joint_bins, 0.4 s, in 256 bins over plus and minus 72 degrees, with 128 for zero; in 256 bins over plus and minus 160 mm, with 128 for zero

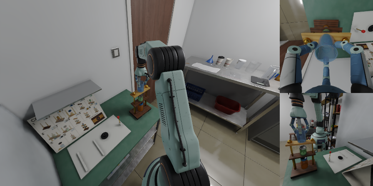R joints 29 30 72 3 73 -92, 510 -272 345, 1 1 -100, 47 88 1, 52, tips 0 -34 146, 30 17 146, -29 16 146. Torso joints 319. Base. Camera 32 154 781, 58 -51 -64, -66 -75 0

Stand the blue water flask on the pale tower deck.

128 128 128 128 128 128 91 128 118 131 140 135 132 117 134 131 128 128 128 128
